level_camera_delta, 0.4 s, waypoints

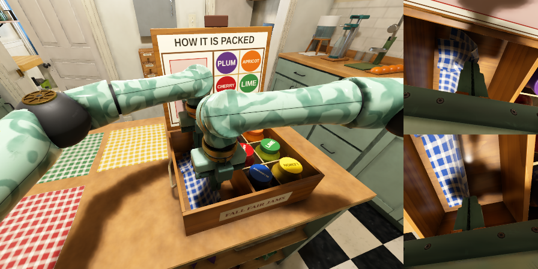R 35 345 230, 0 100 1, 96 0 27, 2. L -12 347 392, -1 100 1, 96 1 27, 2. Base. Head 0 38. Camera 437, 0 62 79, 100 0 0

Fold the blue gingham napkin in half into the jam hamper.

R516519504501500500498 L516518505499499499498 B500501500 E501500
